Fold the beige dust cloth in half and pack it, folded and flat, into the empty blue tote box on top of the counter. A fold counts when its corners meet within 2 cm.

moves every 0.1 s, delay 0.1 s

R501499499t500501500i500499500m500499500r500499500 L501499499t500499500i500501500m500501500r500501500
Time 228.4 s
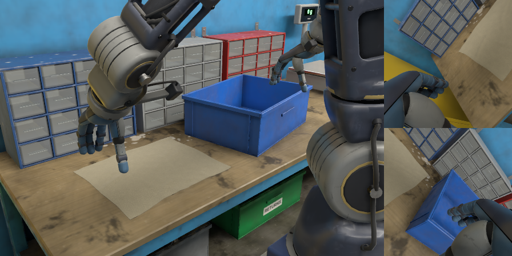C523 R564562475500600500434500576081t513490603i518589604m503590605r489590602e614469397 L465568380500600500565500424080t513510603i518411604m503411605r489410602e543471357

R496503501t500512501i500488501m500488500r500488500 L499502504t500489501i500512501m500512500r500512500
R488508504t500511501i500486501 L497507512i500514501r500512500
R477516507501500500500t500514500i500487500m500488500r500489500 L494513522501499500500t500486500i500513500m500512500r500511500
R468522510t500512500i500489500m500488500r500489500 L491518530t500488500i500511500m500512500r500512500
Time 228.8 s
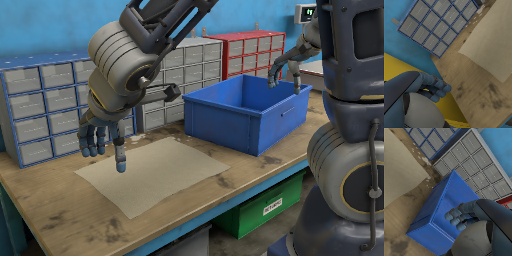C523 R559566477500600500435500576062t513502604i518575605m503578605r489578602e609469403 L463572386500600500566500425062t513499604i518425605m503422605r489422602e539472358

R466524511501499499500t500502500i500499500m500499500r500493500 L490520534t500498500i500501500m500501500r500508500
R467523511t500510500i500494500m500496500r500492500 L490519532501499500500t500490500i500506500m500504500r500508500
R470521510501500500500t500505500i500496500m500495500 L491517529t500498500i500501500
R474517508t500504500m500495500e491509535 L493515525t500487499i500507499m500505499
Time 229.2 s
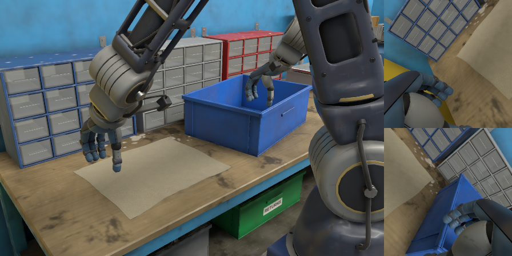C523 R544577482502600501434500575045t513512605i518568605m503571605r490568602e597472419 L458581400500600501567500425047t513489605i518431605m503428605r490432602e527475363

R476514507501499501500t500501500m500499500e495509533 L494513522500499500500t500499500i500502500m500502500
R477515507t501511498i500493499m500498499e491511530 L494512522501499500500t500494500i500504500m500502500
R471519509501500500500t500503500i500497500e483515532 L492516528t500503500i500499500m500503500
R466523511501500500500t500498500i500502500m500498500e477519535 L490520533501499500500i500499500
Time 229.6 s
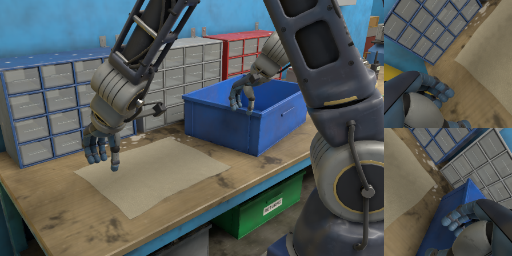C523 R532585486502600502434499575034t513518604i518562605m503568605r490567602e592477434 L455588412501600502567501426039t513485604i518435605m503432605r490433602e518480367

R463525512501499500500e473523534 L489521535
R463525512502499500500i500503500e471525531 L489521536501499500500
R464526512e471527528 L489522536
R465527512502500500500e471529525 L489524536501499500500
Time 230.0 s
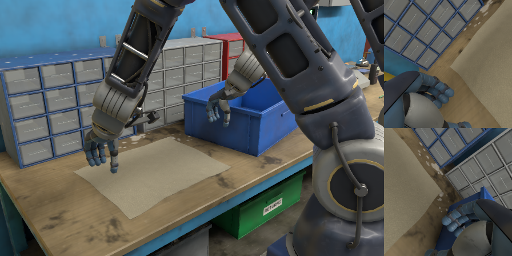C523 R515597492502600504433499574041t513513604i518567605m503567605r490567602e580488447 L450598428501600503568501427041t513488604i518433605m503434605r490433602e508488378

R468530511e472532524 L490528534
R471533509e474533523 L491531530501499501500
R478533507e479532521 L493531523
R485530505e486529519 L495529515
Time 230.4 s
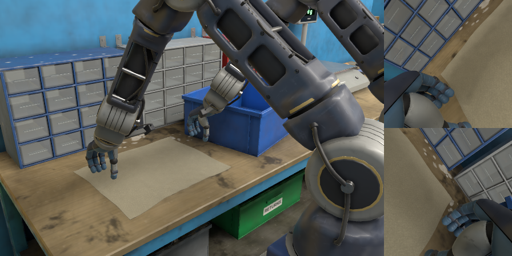C523 R503612497503600505433498574042t513512604i518567605m503567605r490567602e568502457 L446612442501600504569502428041t513488604i518433605m503434605r490433602e502500394

R491521502e492521514 L498521508
R497513501e496513508 L500513504
R499505499e498506504 L500505501
R500501499e499502501
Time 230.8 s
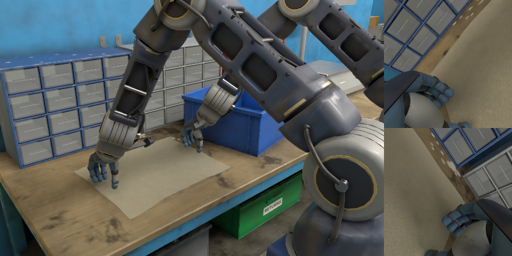C523 R500619497502600505433498574042t513512604i518567605m503567605r490567602e566509461 L445619444501600504569502428041t513488604i518433605m503434605r490433602e501506400

Re500501500
hold
hold
L501499499
hold
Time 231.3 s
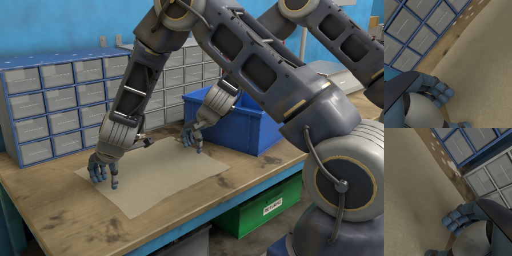C523 R500619497502600505433498574042t513512604i518567605m503567605r490567602e566509461 L445619444501600504569502428041t513488604i518433605m503434605r490433602e501506400

R501498499
R502498499 L502499499
hold
R501499499
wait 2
R501502499 L500501499
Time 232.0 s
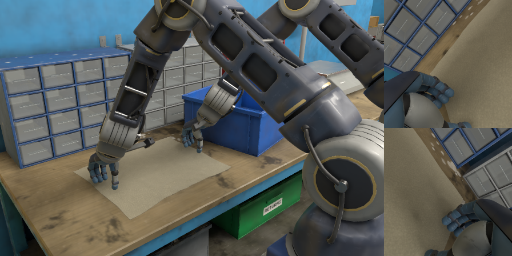C523 R500619497502600505433498574042t513512604i518567605m503567605r490567602e566508461 L445619444501600504569502428041t513488604i518433605m503434605r490433602e501506400

R500508499 L499506499
R499510500 L500506500
R500507500
R501505499 L500499499
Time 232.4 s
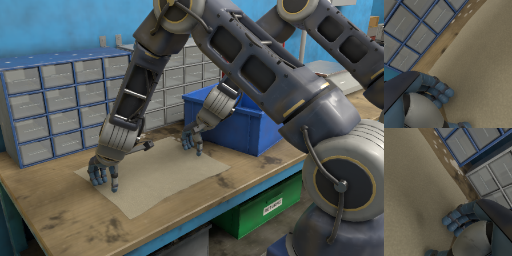C523 R500622497502600505433498574042t513512604i518567605m503567605r490567602e565511463 L445621444501600504569502428041t513488604i518433605m503434605r490433602e501507401

R502505499 L500501499
L501503499
R501504500 L501504499
R501503500t500504500i500498500m500499500r500494500 L501504499t500497500i500501500r500503500
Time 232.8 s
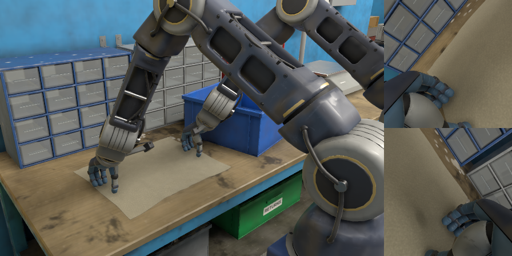C523 R500622497502600505433498574042t512512604i518567605m503567605r490567602e565511462 L445622444501600504569502428041t513488604i518433605m503434605r490433602e500508402

Rt501512499i500494499m500497499 L501504499t500490499i500505500m500502500r500506500
R502503499t501519497i500490499m500495499 Lt501483498i500509499m500504500
Rt502521496i500489498m500494499r500498500 L501504499t502478496i500511498m500506499
Rt502517496i500491498m500494499r500497500 L501504499501500501500t501482496i500510498m500507499r500504500
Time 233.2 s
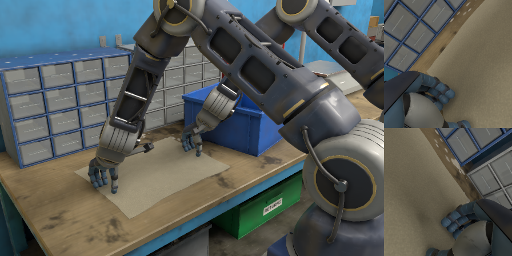C523 R500622497502600505433498574026t513523603i518560604m503563604r490562602e565512463 L445622444501600504569502428028t513479603i518440605m504436605r490438602e500509402

R501502499501500501500t501511497i500492498m500494499r500495500 Lt501488497i500508499m500507500r500505500
Ri500494500m500495500r500495500 Lt500493498i500506499m500507500r500506500
R502502499t500504499i500495500m500495500r500495500 L502503498500500500500t500495499i500505499m500506500r500505500
R502502499501499500500t500503500i500496500m500496500r500496500 L502504498t500496499i500505499m500505500r500505500
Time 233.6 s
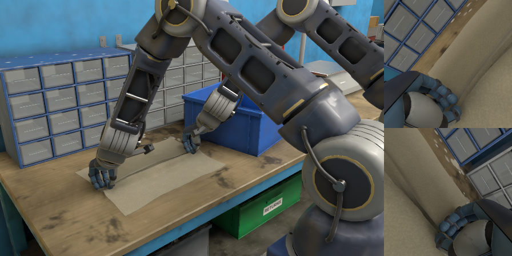C523 R499623497501600506433496574004t514537599i518551603m504556604r490556602e566512464 L444623444500600505569504428004t514463600i518450603m504444603r490444602e501509404

R502503499t500504500i500495500m500496500r500496500 L502504498500500500500t500496499m500504500r500504500
R502504498500500500500t500504499i500495499m500497500r500496500 L502504498501500500500t500496499i500504499m500503500r500504500
R502504498500500500500t500506499i499495499m500497500r500496500 Lt500496499i499504499m500503500
R502504498500500500500t500506498i499494499m500497500r500497500 Lt500495499i499505499r500502500
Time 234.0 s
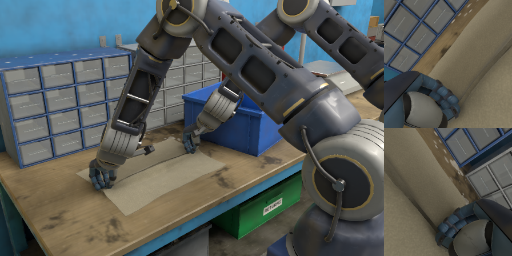C523 R499623497500600507433495574000t514538600i518549603m504552604r490551602e566512464 L444623444499600507569506428000t514461600i518452603m504448603r490449602e501509405

Rt500507498r500497500 L502505498m500503500r500502500
Rt501507497i500493498m500497499 L502504498t501495498i500506498r500502500
Rt501508497i500492498m500496499r500498500 Lt501494497m500503500r500502500
Li500507498
Rr500498500 L502503497
Rt501509496i500491497m500497499
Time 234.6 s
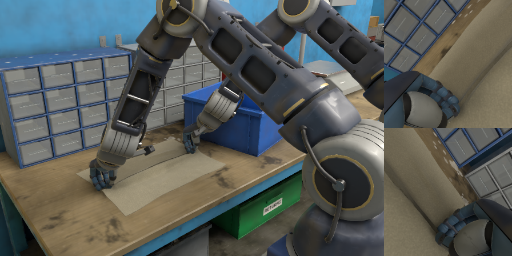C523 R499622497500600508433494574000t514538601i517548604m503549604r490547603e566512464 L444623445499600507569506428000t514461600i517453603m504451603r490453602e501509404

Rt501510496 L502503498t500493498m500503500r500501500
Rm500497499
Rr500499500 Li500507498r500501500
Lt501492497m500504500r500501500
Li500507498r500502500
hold
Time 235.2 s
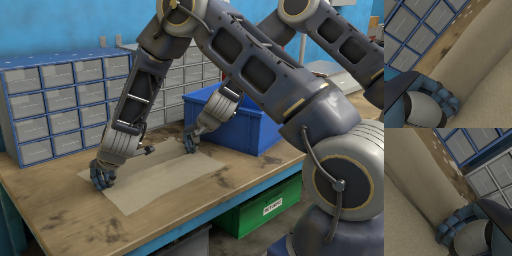C523 R499622497500600508433494574000t514538601i518549604m503548604r490545603e567512464 L444623445499600507569506428000t513460601i518454604m504453604r490455602e501509404

Lt501491496m500503499
Li499508497r500501500
Lm500503499
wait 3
Re493501496
Re485497488
